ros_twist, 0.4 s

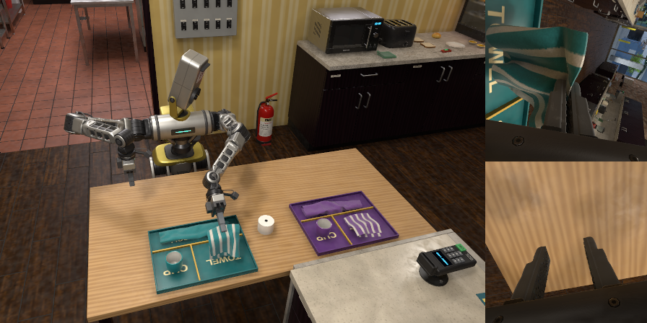R 378 -269 157, 0 0 -100, 100 1 0, 40. L 742 38 142, 90 1 -44, 44 -1 90, 3. Base. Camera 1707 -229 1178, -77 26 -58, 29 95 4

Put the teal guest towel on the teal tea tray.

right_twist: {linear: {x: 0.000, y: 0.000, z: 0.000}, angular: {x: 0.00, y: 0.00, z: 0.00}}
right_gripper: {position: 0.040}
left_twist: {linear: {x: 0.100, y: -0.001, z: -0.036}, angular: {x: -0.02, y: -0.26, z: 0.00}}
left_gripper: {position: 0.003}
cmd_vel: {linear: {x: 0.000, y: 0.000}, angular: {z: 0.000}}
